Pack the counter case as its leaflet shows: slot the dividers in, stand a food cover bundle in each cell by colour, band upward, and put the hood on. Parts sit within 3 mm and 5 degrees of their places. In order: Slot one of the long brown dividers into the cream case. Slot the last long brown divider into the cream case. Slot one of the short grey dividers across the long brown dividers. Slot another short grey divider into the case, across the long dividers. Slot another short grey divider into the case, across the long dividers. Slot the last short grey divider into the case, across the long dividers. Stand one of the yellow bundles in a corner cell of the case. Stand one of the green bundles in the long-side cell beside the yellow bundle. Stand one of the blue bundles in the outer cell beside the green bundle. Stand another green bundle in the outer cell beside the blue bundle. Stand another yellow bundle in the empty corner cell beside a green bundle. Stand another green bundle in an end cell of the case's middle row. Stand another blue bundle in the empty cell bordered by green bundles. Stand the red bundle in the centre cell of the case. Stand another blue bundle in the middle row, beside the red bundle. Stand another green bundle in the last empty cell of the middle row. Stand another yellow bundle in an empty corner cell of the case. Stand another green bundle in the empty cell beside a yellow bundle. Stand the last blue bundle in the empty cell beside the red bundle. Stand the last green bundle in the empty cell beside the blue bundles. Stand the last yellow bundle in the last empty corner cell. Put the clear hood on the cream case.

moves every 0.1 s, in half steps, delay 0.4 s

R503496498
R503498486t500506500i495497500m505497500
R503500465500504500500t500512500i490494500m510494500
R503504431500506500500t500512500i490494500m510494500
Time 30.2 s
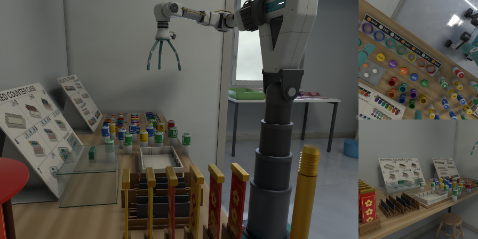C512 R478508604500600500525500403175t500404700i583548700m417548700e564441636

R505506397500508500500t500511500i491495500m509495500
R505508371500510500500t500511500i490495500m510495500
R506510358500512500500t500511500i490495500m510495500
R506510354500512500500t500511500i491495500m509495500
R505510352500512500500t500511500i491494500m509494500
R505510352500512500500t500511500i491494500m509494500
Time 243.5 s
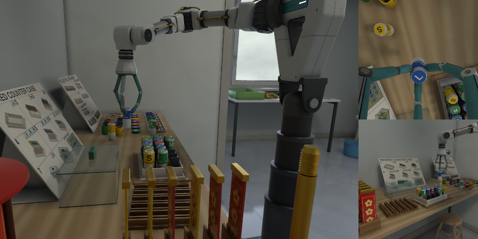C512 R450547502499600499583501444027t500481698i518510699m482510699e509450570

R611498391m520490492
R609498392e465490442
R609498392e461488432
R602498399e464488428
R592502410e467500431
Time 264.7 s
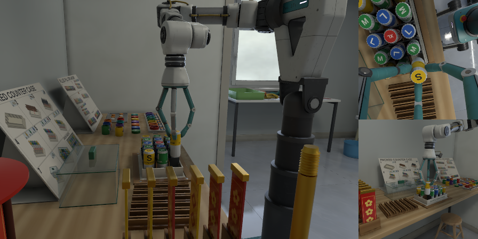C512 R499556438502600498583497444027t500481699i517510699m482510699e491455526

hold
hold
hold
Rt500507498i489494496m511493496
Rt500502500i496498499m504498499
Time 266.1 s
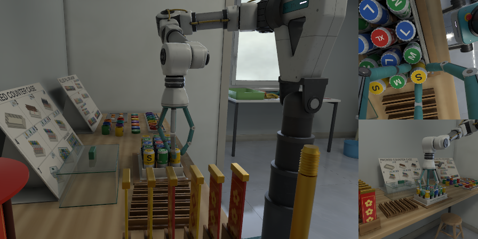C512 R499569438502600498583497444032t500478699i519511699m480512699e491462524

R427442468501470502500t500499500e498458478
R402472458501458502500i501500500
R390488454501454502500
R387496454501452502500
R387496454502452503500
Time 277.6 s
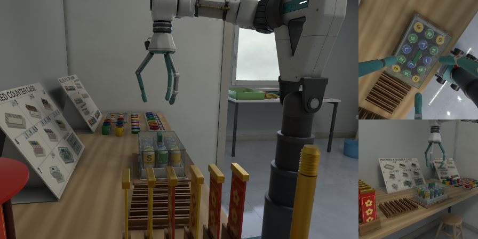C512 R487529456499600500598501519089t500449700i544525699m456525699e497439545

hold
hold
hold
hold
hold
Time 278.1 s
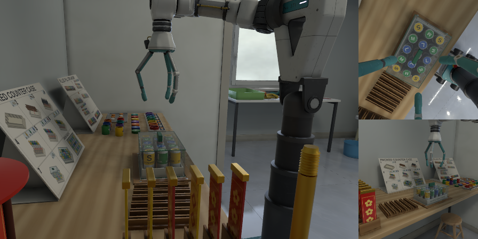C512 R487529456500600500598500519089t500449700i544525699m456525699e497439545

hold
hold
hold
hold
hold
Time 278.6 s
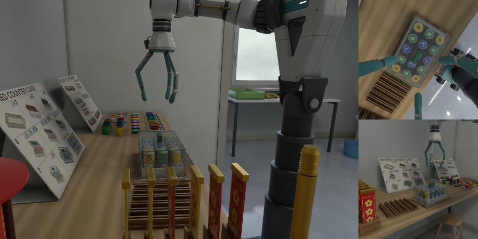C512 R487529456500600500598500519089t500449700i544525699m456525699e497439545

done
